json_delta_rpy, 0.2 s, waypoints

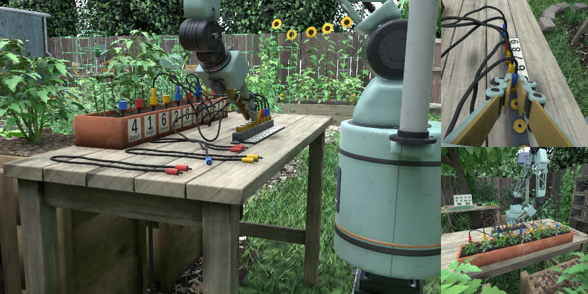R 443 -166 77, -18 -73 -66, -97 24 0, 11. Camera 20 1204 228, 35 -92 -18, -93 -36 1

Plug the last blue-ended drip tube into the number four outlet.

{"arm": {"position": {"x": 1.7, "y": 5.7, "z": -2.6}, "rotation": {"roll": 4.0, "pitch": -1.2, "yaw": -0.1}, "grip": 0.00}}
